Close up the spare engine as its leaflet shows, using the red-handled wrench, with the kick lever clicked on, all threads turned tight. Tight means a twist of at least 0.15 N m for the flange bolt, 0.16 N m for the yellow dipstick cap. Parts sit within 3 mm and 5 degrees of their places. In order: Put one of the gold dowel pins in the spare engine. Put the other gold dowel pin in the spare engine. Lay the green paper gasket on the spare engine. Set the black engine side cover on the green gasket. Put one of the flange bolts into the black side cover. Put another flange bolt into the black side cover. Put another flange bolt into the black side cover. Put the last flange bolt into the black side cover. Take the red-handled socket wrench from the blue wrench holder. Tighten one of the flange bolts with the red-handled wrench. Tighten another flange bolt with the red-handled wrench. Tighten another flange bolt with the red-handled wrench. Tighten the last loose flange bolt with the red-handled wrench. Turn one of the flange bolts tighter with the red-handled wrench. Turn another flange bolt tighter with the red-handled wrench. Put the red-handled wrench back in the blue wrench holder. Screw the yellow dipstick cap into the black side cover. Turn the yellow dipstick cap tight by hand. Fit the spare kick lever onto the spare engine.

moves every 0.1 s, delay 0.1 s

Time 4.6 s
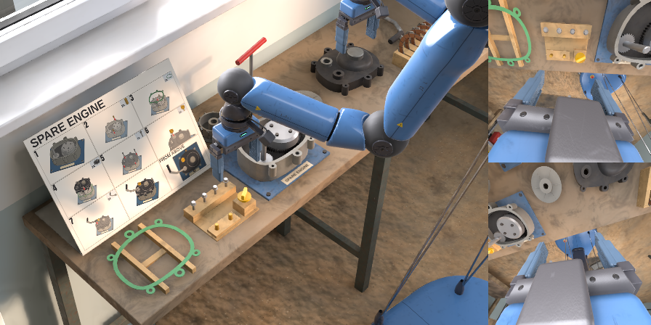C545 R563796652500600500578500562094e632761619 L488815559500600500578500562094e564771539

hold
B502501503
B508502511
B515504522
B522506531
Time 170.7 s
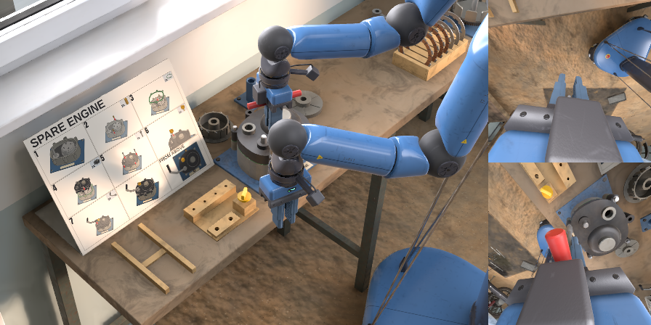C545 R509808587500600500452500588009e584756614 L514814518500600500588500547019e591773527

R501499500500443500500
R501499500500444500500
R501499500500444500500
R501499500500444500500
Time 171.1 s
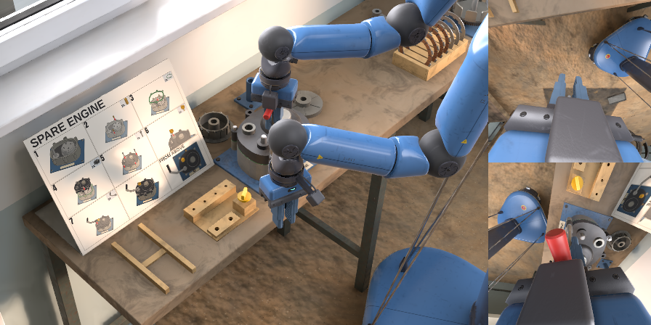C545 R509808586500600500402500519009e584756614 L514814518500600500588500547019e591773527

R501499500500443500500
R501499500500443500500
R501499501500444500500
R501500501500457500500
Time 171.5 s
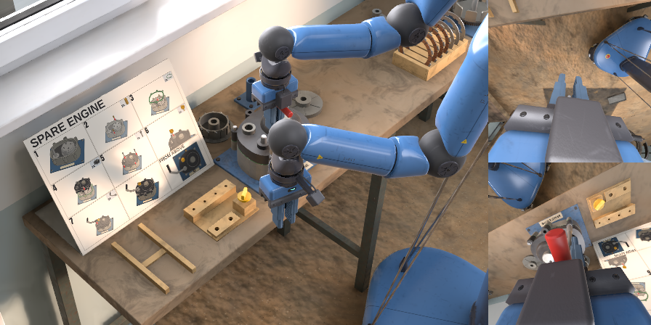C545 R510808586500600500422500437009e584757614 L514814518500600500588500547019e591773527

R500503500500479500500
R500505500
R500505500
R500504501
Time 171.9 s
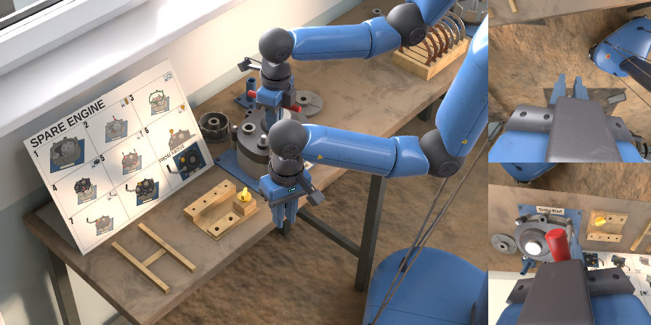C545 R510810586501600500453500412009e584757615 L514814518500600500588500547019e591773527

hold
hold
R500501500500524501500
R499501500500549501500
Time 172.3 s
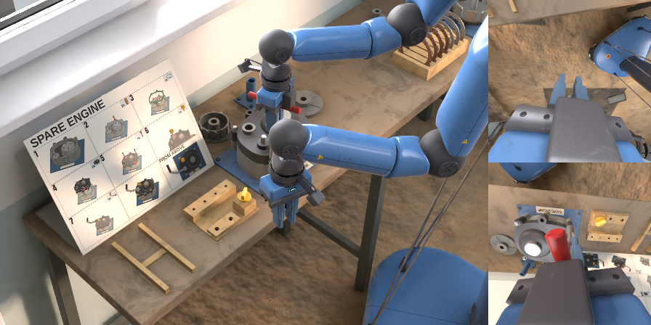C545 R510810586500600500453500412009e584757615 L514814518500600500588500547019e591773527

R499501500501557500500
R499501500501557500500
R499501501501556500500
R499501501500556500500
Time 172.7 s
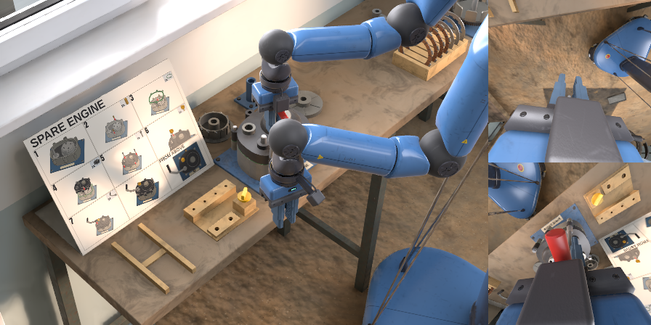C545 R510810586500600500404500473009e584757614 L514814518500600500588500547019e591773527

R499501501500557500500
R499501501500557500500
R499501501500557500500
R499501501501557500500
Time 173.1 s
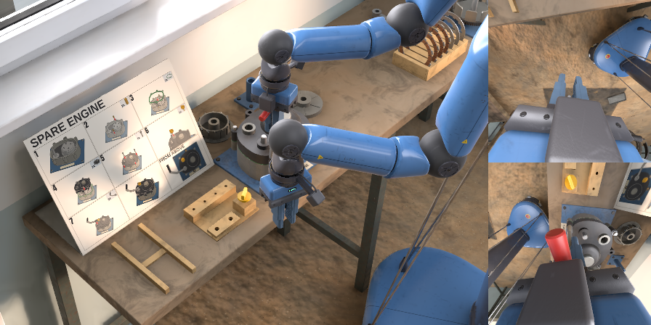C545 R509810586500600500417500556009e584756615 L514814518500600500588500547019e591773527

R500501501501557500500
R500501502500556500500
R500501502500556500500
R500501502500557500500
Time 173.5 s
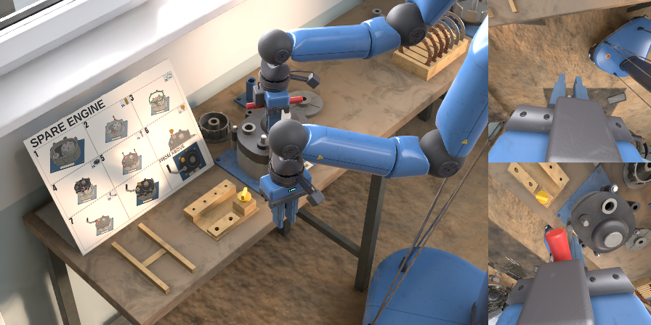C545 R509810587500600500490500599009e584756615 L514814518500600500588500547019e591773527

R500501501500557500500
R500501501501557500500
R501501501501556500500
R501501501500556500500
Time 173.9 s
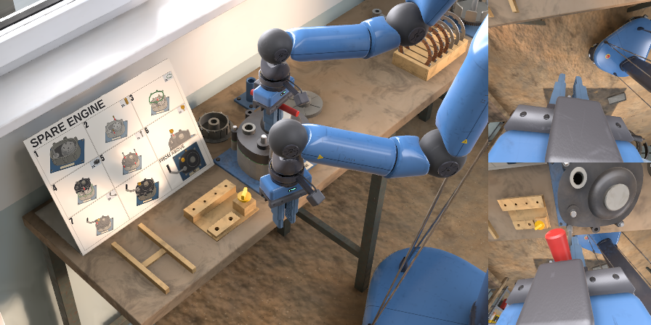C545 R509811587500600500570500571009e584756615 L514814518500600500588500547019e591773527

R501501501500557500500
R501501501500557500500
R501501500500556500500
R500501500501556500500
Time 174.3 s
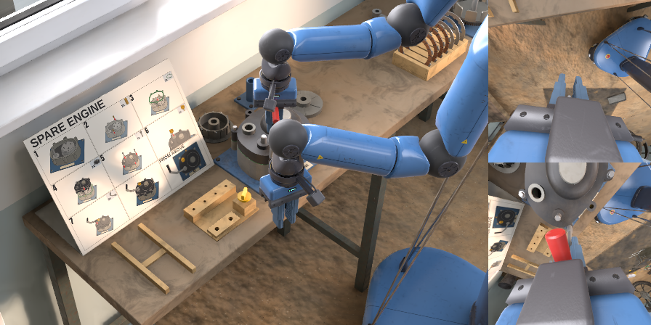C545 R510811587500600500600500492009e584757615 L514814518500600500588500547019e591773527

R500501500501557500500
R500501500500553500500
R500501500500532500500
R500501500500511500500
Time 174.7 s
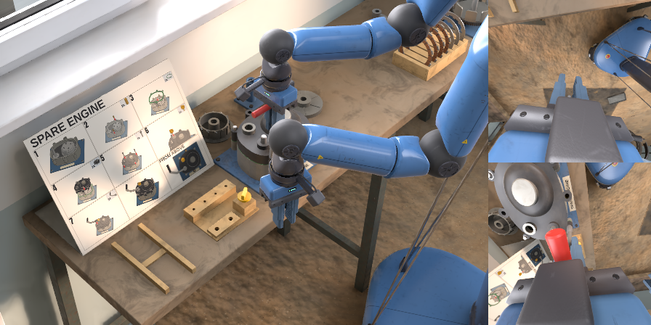C545 R510811587500600500560500420009e585757615 L514814518500600500588500547019e591773527

hold
hold
hold
hold
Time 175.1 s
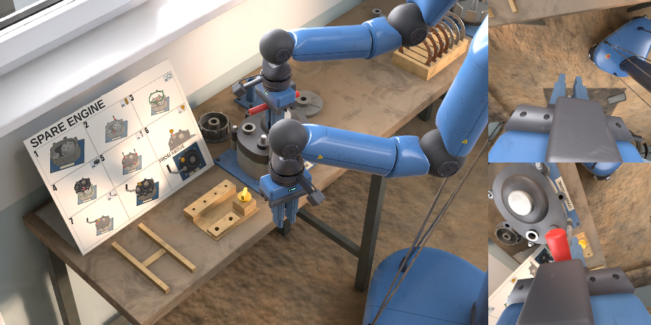C545 R510811587500600500552500415009e585757615 L514814518500600500588500547019e591773527

R500496501
R500492501500496500500
R499492501501476500500
R499496501501454501500
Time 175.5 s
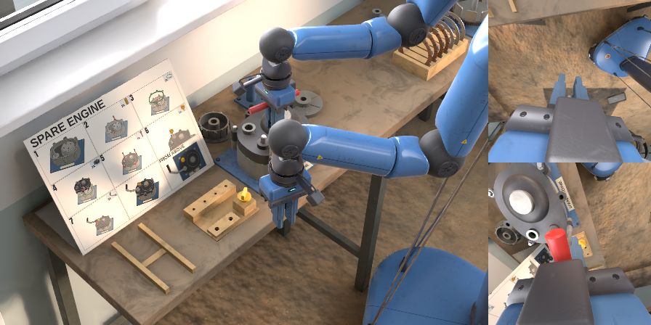C545 R510809587500600499554499416009e585757615 L514814518500600500588500547019e591773527

R500498500500445500500
R500499500500444500500
R499499500499443500500
R499499500499443500500
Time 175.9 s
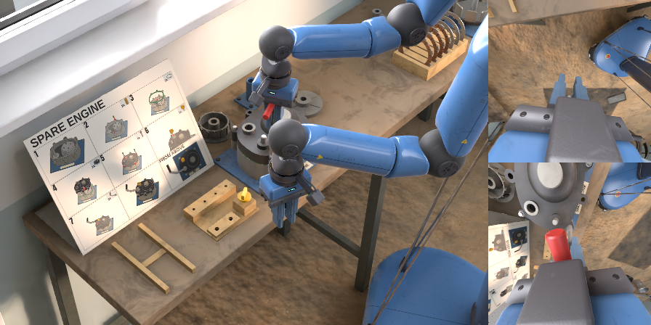C545 R510808587500600501598500478009e584757615 L514814518500600500588500547019e591773527

R499499499500444500500
R500499499500444500500
R500499499500443500500
R500499500500443500500
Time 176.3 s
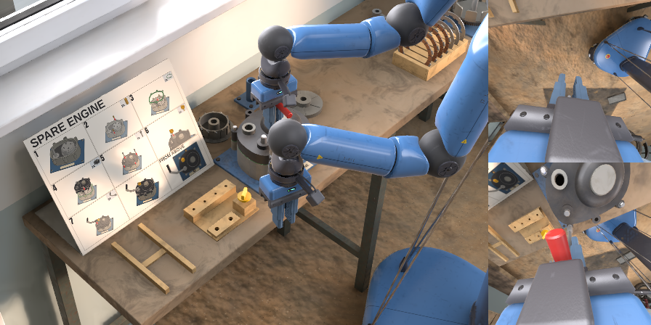C545 R509809587500600500579500561009e584757615 L514814518500600500588500547019e591773527

R500499499500443500500
R500499499500444500500
R500499499500444500500
R500499499500443501500
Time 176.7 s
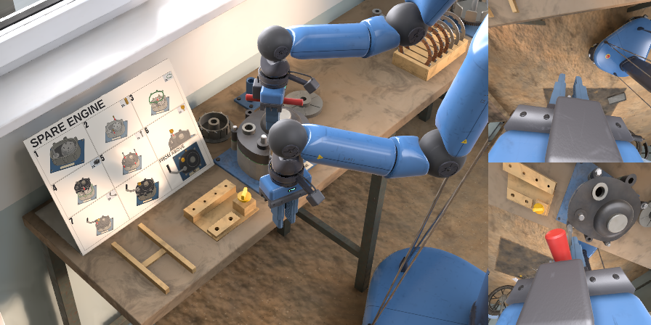C545 R509808587500600500504500600009e584756615 L514814518500600500588500547019e591773527

R501499499500443501500
R502499500500444500500
R501499500501444500500
R501499500500443500500
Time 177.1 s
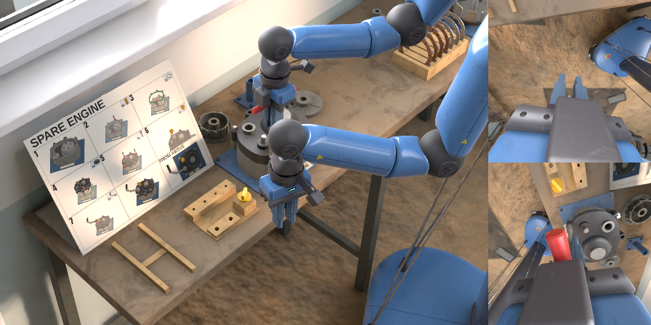C545 R509808586500600500426500568009e584756615 L514814518500600500588500547019e591773527

R501499499500443500500
R501499500500444500500
R501499500500444500500
R501499500500444500500
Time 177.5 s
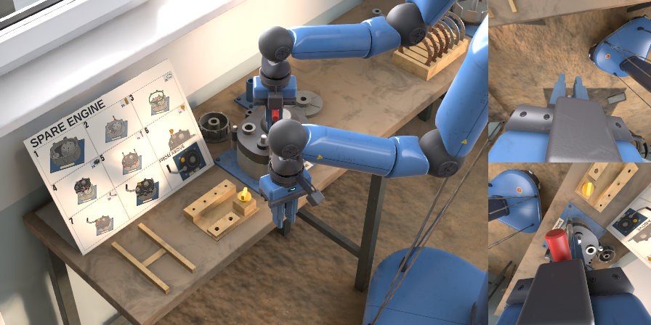C545 R510808586500600500401500487009e584757614 L514814518500600500588500547019e591773527

R501499501500443500500
R501500501500447500500
R501502500500468500500
R501504500500489500500
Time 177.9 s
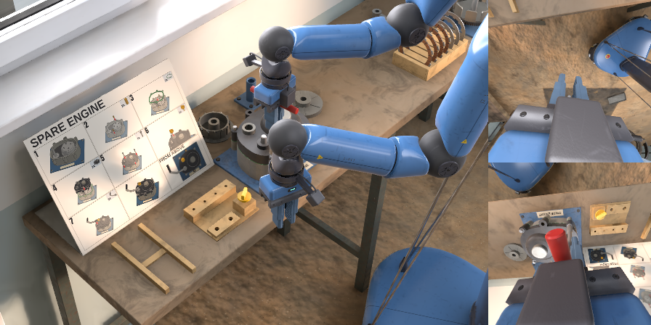C545 R510809587500600500444500417009e584757615 L514814518500600500588500547019e591773527

R501504500
R500505501
hold
hold
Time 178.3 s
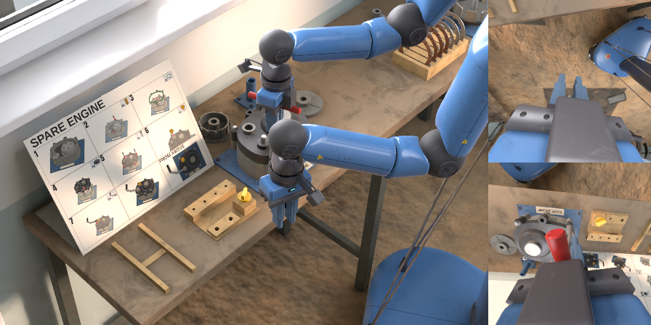C545 R510811586500600500453500412009e584757615 L514814518500600500588500547019e591773527

hold
R500501500500524500500
R499501500500549500500
R499501500500556500500
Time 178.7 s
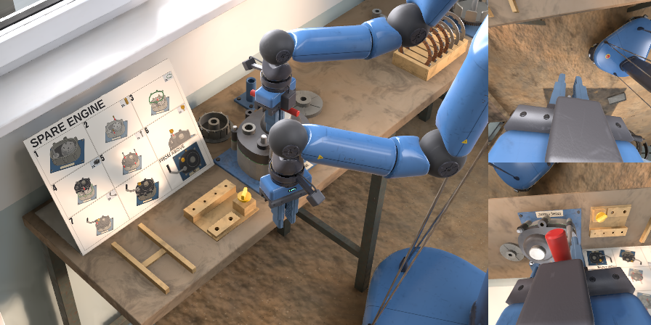C545 R510811586500600500432500427009e585757615 L514814518500600500588500547019e591773527

R499501500501557500500
R499501500501557500500
R499501501500557500500
R499501501500557500500
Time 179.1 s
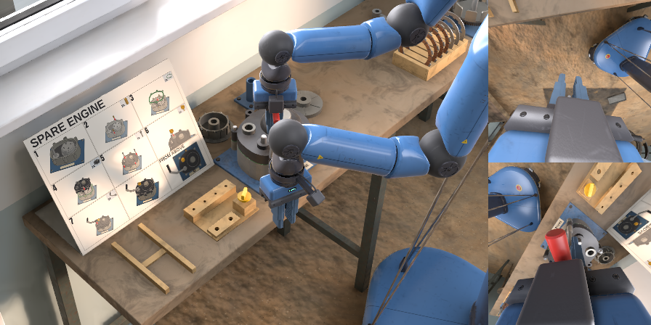C545 R510811586500600500400500505009e584757614 L514814518500600500588500547019e591773527

R499501501500556500500
R499501501500556500500
R499501501500557500500
R499501501501557500500
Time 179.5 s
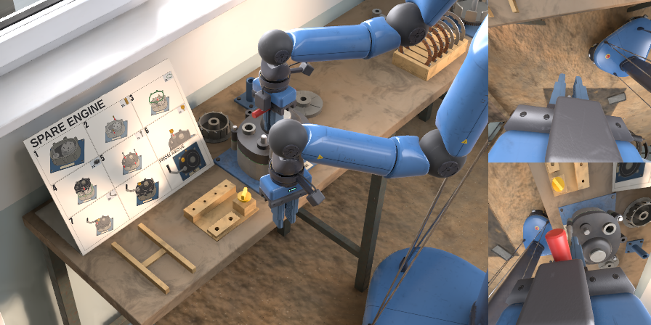C545 R509811586500600500440500580009e584756615 L514814518500600500588500547019e591773527

R500501501501556500500
R500501502500556500500
R500501502500557500500
R500501501500557500500
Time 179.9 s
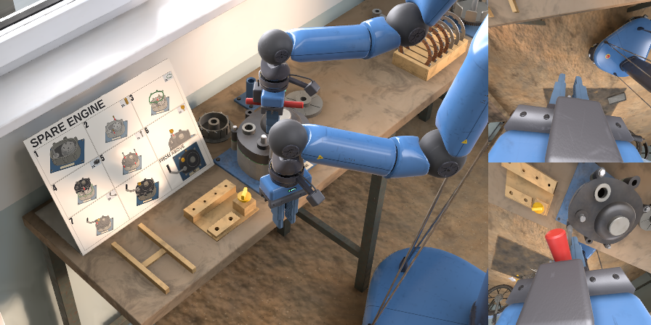C545 R509811587500600499522500597009e584756615 L514814518500600500588500547019e591773527

R500501501501556500500
R500501501500556500500
R501501501500557500500
R501501501500557500500
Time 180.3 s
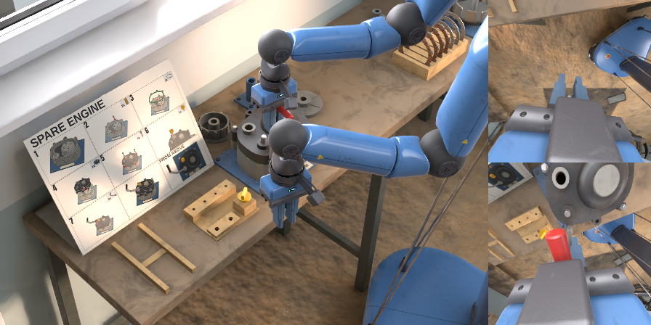C545 R509811587500600500589500546009e584756615 L514814518500600500588500547019e591773527

R501501500501556500500
R501501500501556500500
R501501500500557501500
R501501500500557501500
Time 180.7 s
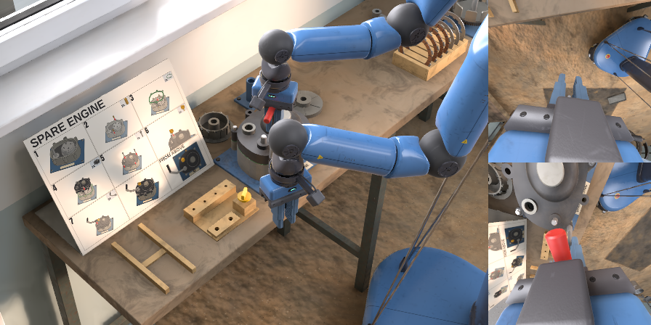C545 R510811587500600500592500461009e584757615 L514814518500600500588500547019e591773527

R500501500500553500500
R500501500500532500500
R500501500500511500500
hold
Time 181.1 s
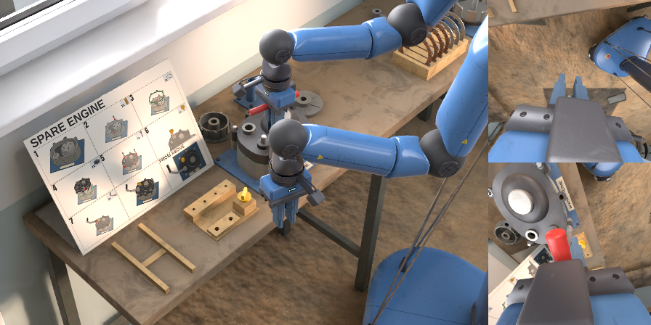C545 R510811587500600500553500415009e585757615 L514814518500600500588500547019e591773527

hold
hold
R500496500
R500492501500496500500
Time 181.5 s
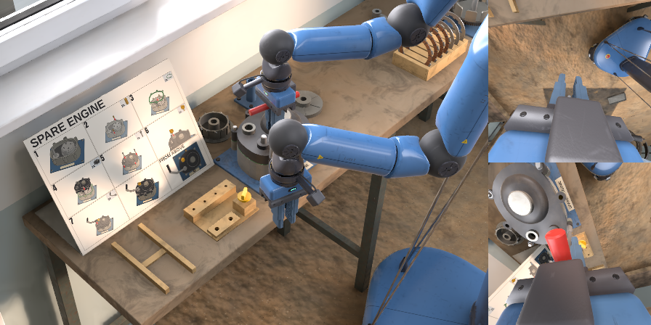C545 R510811587500600500552500415009e585757615 L514814518500600500588500547019e591773527

R499492501500478500500
R499496501500459500500
R500498500500450500500
R500498500500449500500
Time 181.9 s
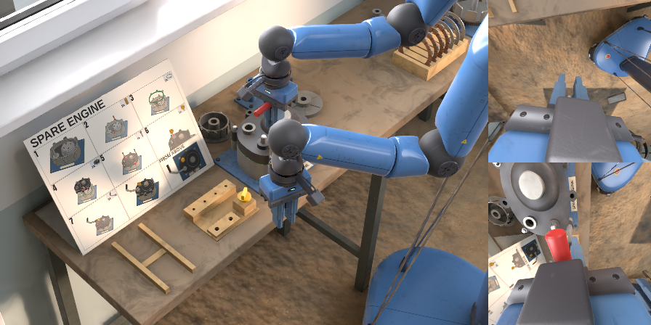C545 R510809587500600500583500444009e584757615 L514814518500600500588500547019e591773527

R499499500500449500500
R499499500500449500500
R499499500499450500500
R500499499499450500500
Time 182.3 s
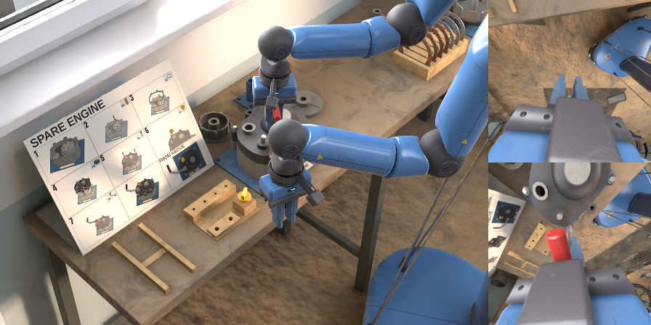C545 R509809587500600500598500520009e584757615 L514814518500600500588500547019e591773527

R500499499500449500500
R500499499500449501500
R500499500500449501500
R500499500500449500500
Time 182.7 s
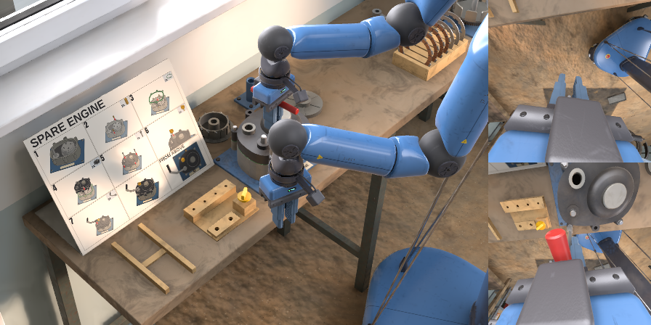C545 R509809587500600500556500583009e584756615 L514814518500600500588500547019e591773527

R500499499500449500500
R500499499500449500500
R500499499500449500500
R500500499500453500500
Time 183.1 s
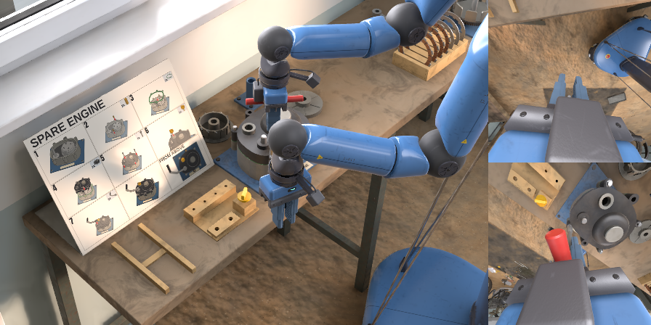C545 R509809587500600500481500598009e584756615 L514814518500600500588500547019e591773527

R501502500500471500500
R501504500
R500505500
R500504500501500501500
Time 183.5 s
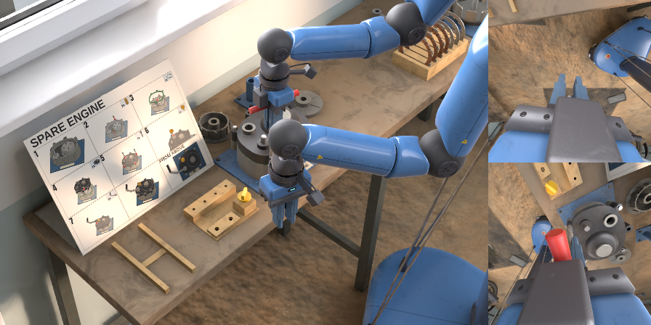C545 R509810586500600499448501585009e584756615 L514814518500600500588500547019e591773527

R500502500
hold
R500501501500500500500
hold
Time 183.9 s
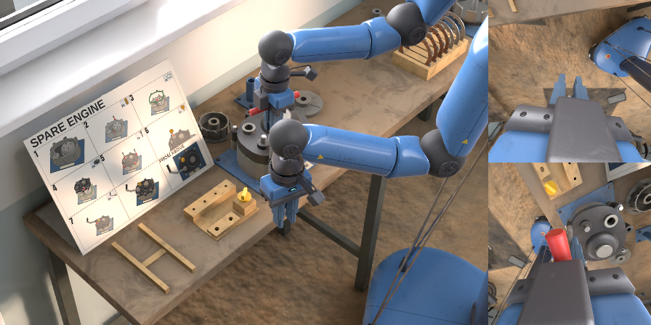C545 R509811586500600500447500585009e584756614 L514814518500600500588500547019e591773527

R500501501500504500500
R500501501500521500500
R499501501500540500500
R499501502501548500500
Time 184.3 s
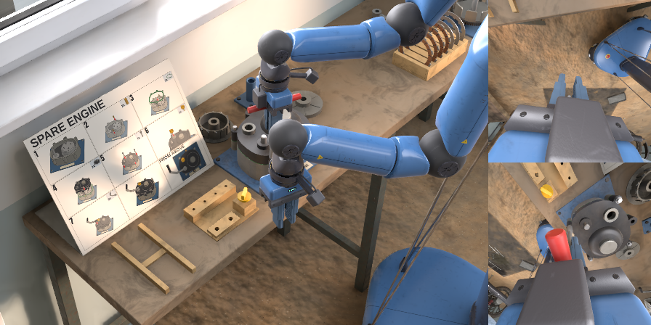C545 R509811587500600500468500595009e584756615 L514814518500600500588500547019e591773527

R500501502501550500500
R500501502500550500500
R500501502500550501500
R500501501501550500500
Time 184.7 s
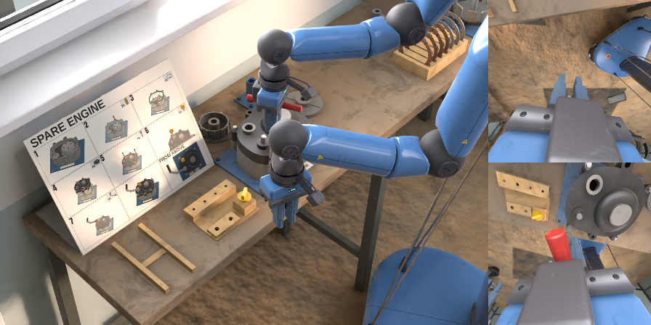C545 R509811587500600499542500591009e584756615 L514814518500600500588500547019e591773527

R500501501501550500500
R500501501501549500500
R501501501500549501500
R501501501500550501500
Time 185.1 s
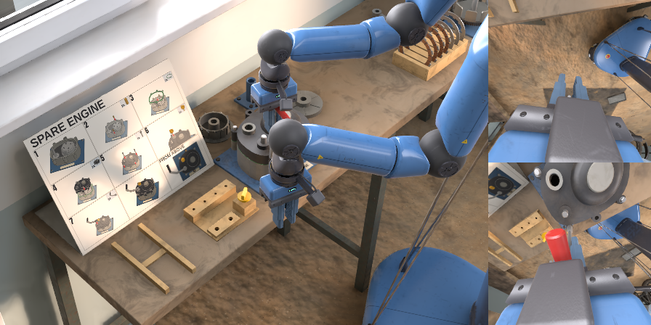C545 R509811587501600500593500536009e584756615 L514814518500600500588500547019e591773527

R501501501501550500500
R500501501501549500500
R500501500500548500500
R500501500500543500500
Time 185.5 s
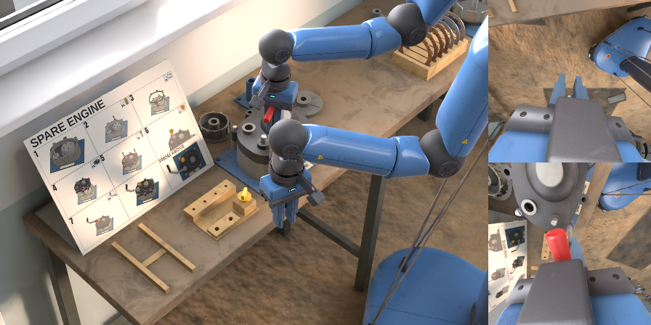C545 R510811587500600500592499462009e584757615 L514814518500600500588500547019e591773527

R500501500501536500500
R500501500501526501500
R500501500501517501500
R500501501500508501500
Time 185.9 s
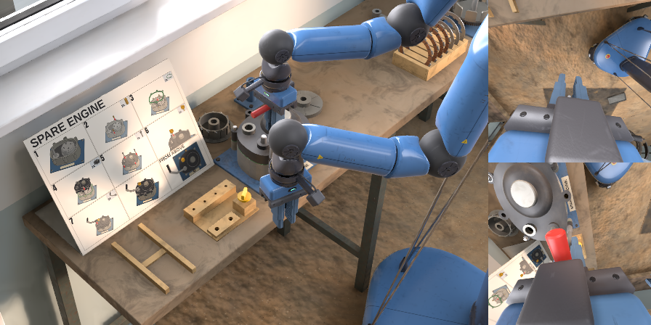C545 R510811587500600500563500423009e584757615 L514814518500600500588500547019e591773527

R500501501500502500500
hold
hold
hold
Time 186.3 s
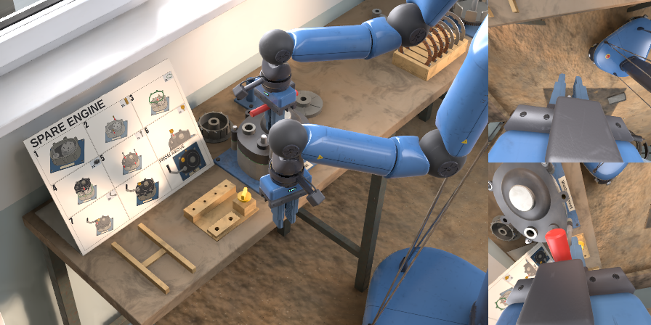C545 R510811587500600500560499420009e585757615 L514814518500600500588500547019e591773527

R500497501
R500493501
R500490500
R500490501501496501500
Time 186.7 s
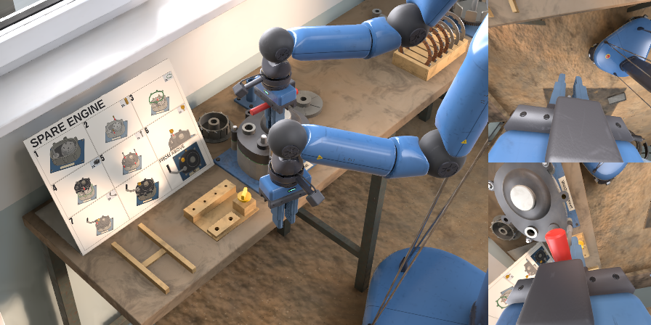C545 R510809587500600499560499420009e585757615 L513814518500600500588500547019e591773527

R503492503501479500500
R507495505500461500500
R508497507499451500500
R509498509500448500500
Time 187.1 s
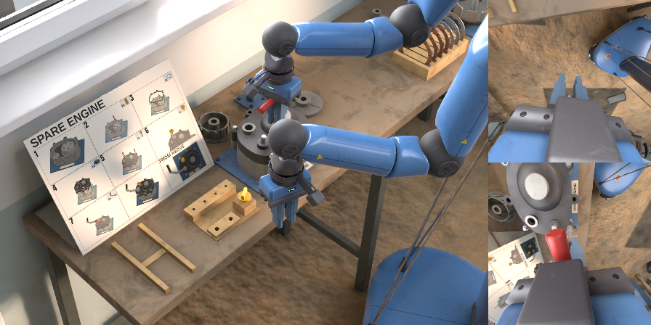C545 R512807589500600500587500451009e586758616 L514814518500600500588500547019e591773527

R509498509500447500500
R510499508500447500500
R509498508500447500500
R509499508500447500500
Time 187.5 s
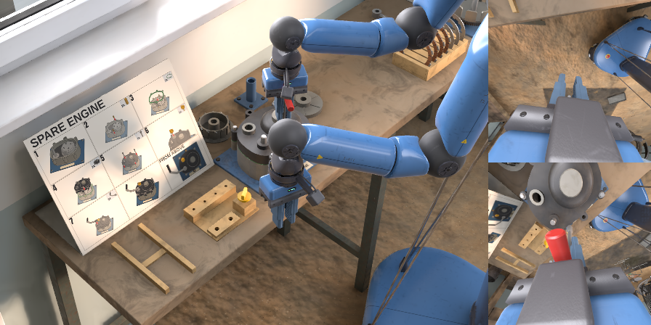C545 R516806593500600500596500530009e590761618 L514814518500600500588500547019e591773527

R509499508500447500500
R509499509501447500500
R509499509501447500500
R509500508500447500500
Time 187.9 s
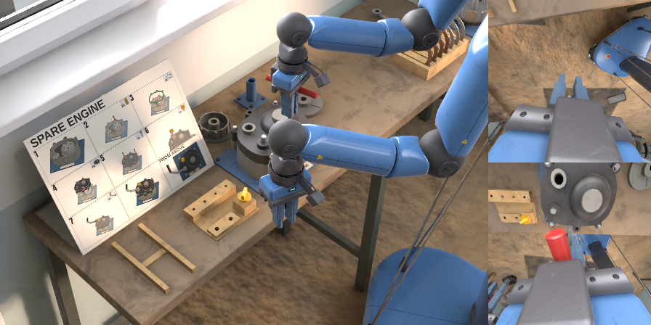C545 R519806597499600500544500590009e594764620 L514814518500600500588500547019e591773527

R509499508500447499500
R509499508500447499500
R509500509500447500500
R509499509500447500500
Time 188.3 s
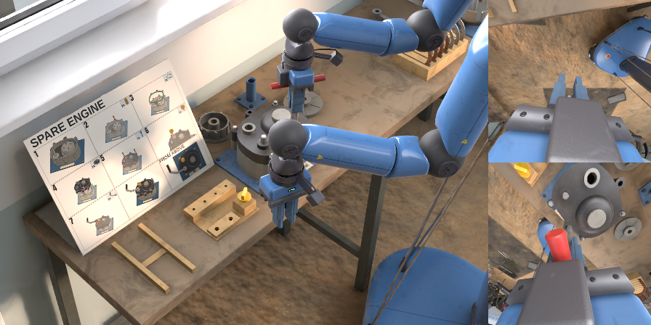C545 R523806600500600500464501593009e597766622 L514814518500600500588500547019e591773527

R509499508500447500500
R509499508500447500500
R509499508500447500500
R509500508500449500500
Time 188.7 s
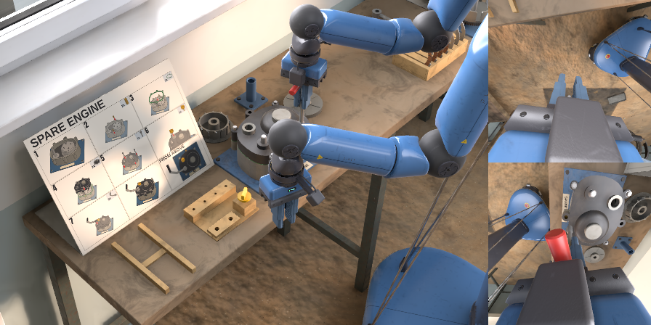C545 R527806604500600500407501537009e601768624 L514814518500600500588500547019e591773527

R508500508500454500500
R507499507500459501500
R506499505500464501500
R505499505500468500500
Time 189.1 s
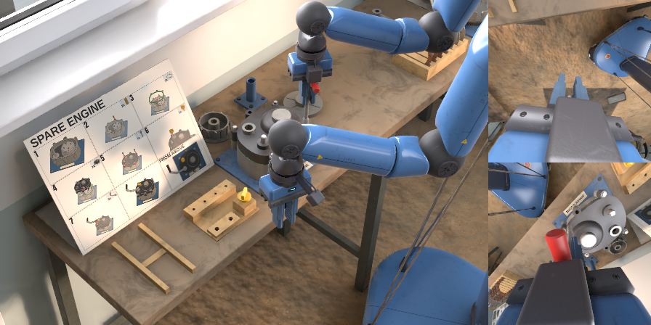C545 R530806608500600500404500471009e605769626 L514814518500600500588500547019e591773527

R506500505500469500500
R506500505500469500500
R505499505500469500500
R505499505500469500500
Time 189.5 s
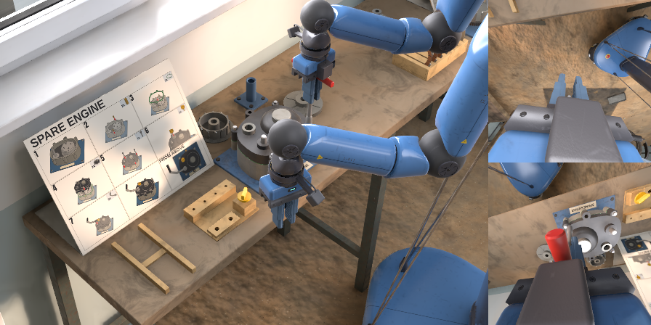C545 R533806610500600500429500429009e607770627 L514814518500600500588500547019e591773527

R505500505500470500500
R505499504500472500500
R503499502500482500500
hold
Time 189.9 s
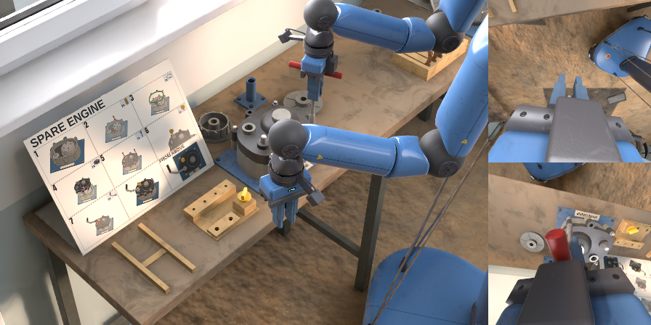C545 R535806612500600500465500406009e609771628 L514814518500600500588500547019e591773527

hold
hold
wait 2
R501498500
hold
